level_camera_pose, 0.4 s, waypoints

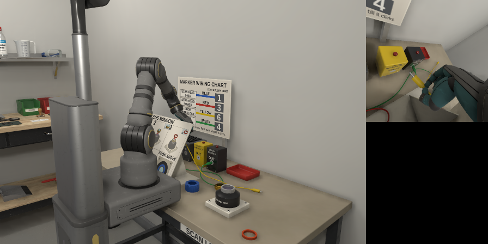R 9 349 1351, -13 99 3, 88 13 -45, 0, tips 14 32 91, 16 44 92, 6 37 53. Base. Camera 531, 0 21 98, 100 0 0
R502587588487599503588513455000t500500500i500500500m500500500 B500500500

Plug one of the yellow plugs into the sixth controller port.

R494612608473594522568535436000t504521485i505481484
